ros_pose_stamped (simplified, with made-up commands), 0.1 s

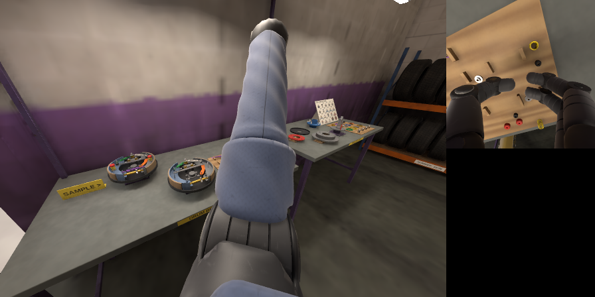R 117 -1099 71, 0 1 -100, -94 -33 0, 18, tips 0 -21 159, 15 19 160, -15 19 160. Base. Head -76 27. Camera 73 -99 577, 22 -86 -46, -97 -24 0
pose: {position: {x: 0.1168, y: -1.0992, z: 0.0709}, orientation: {x: -0.815, y: 0.579, z: 0.001, w: 0.004}}
gripper: {position: 0.0180}
thumb: {thumb_x: 0.0000, thumb_y: -0.0213, thumb_z: 0.1592}
index: {index_x: 0.0152, index_y: 0.0191, index_z: 0.1603}
middle: {middle_x: -0.0152, middle_y: 0.0192, middle_z: 0.1602}
base: {forward: 0.0000, left: 0.0000, turn_left: 0.000}
head: {pan: -1.324, tilt: 0.468}

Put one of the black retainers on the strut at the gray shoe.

pose: {position: {x: 0.0895, y: -1.1253, z: 0.0588}, orientation: {x: -0.842, y: 0.539, z: 0.002, w: -0.002}}
gripper: {position: 0.0183}
thumb: {thumb_x: 0.0000, thumb_y: -0.0218, thumb_z: 0.1598}
index: {index_x: 0.0152, index_y: 0.0192, index_z: 0.1602}
middle: {middle_x: -0.0152, middle_y: 0.0193, middle_z: 0.1601}
base: {forward: 0.0001, left: 0.0000, turn_left: 0.000}
